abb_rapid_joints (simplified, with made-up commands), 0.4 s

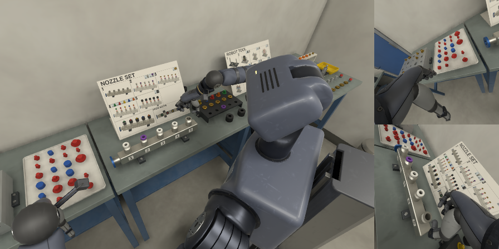R joints 91 76 -86 132 69 -65 43, 452 -245 134, 0 0 -100, 95 32 0, 22, tips 16 21 106, 17 72 107, 6 43 74, -10 41 64, -22 40 58. L joints 23 65 4 121 63 -93 26, 471 389 168, 0 0 -100, -100 0 0, 96, tips 15 12 123, 21 -106 124, 4 -106 125, -13 -107 122, -28 -104 102. Torso joints 645. Base. Camera 56 359 761, 39 -60 -70, -83 -56 1
T_ROB_R: MoveAbsJ [90.9,75.7,-86.0,132.3,69.0,-64.7,42.7], v10, fine, tool0;
T_ROB_R: g_MoveTo 21.7;
T_ROB_R: Set_thumb [16.5,21.1,106.2];
T_ROB_R: Set_index [16.7,72.2,107.2];
T_ROB_R: Set_middle [6.3,43.5,73.7];
T_ROB_R: Set_ring [-10.1,41.0,64.1];
T_ROB_R: Set_little [-21.5,40.1,58.4];
T_ROB_L: MoveAbsJ [22.6,64.6,4.3,120.9,63.2,-93.2,26.0], v10, fine, tool0;
T_ROB_L: g_MoveTo 96.0;
T_ROB_L: Set_thumb [15.0,12.0,123.1];
T_ROB_L: Set_index [21.1,-105.6,124.2];
T_ROB_L: Set_middle [4.0,-106.2,125.3];
T_ROB_L: Set_ring [-12.6,-106.9,121.5];
T_ROB_L: Set_little [-28.2,-104.4,102.2];
Set_torso [645.5];
Set_base [0.0,0.0,0.0];

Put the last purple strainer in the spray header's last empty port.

T_ROB_R: MoveAbsJ [88.2,93.6,-84.7,131.0,79.2,-57.6,22.2], v300, fine, tool0;
T_ROB_R: Set_thumb [16.1,21.1,105.8];
T_ROB_R: Set_index [16.5,72.1,107.2];
T_ROB_R: Set_middle [6.3,43.7,73.2];
T_ROB_R: Set_ring [-10.1,40.0,65.6];
T_ROB_R: Set_little [-21.5,39.1,59.4];
T_ROB_L: MoveAbsJ [22.6,64.6,4.2,120.9,63.2,-93.3,26.0], v10, fine, tool0;
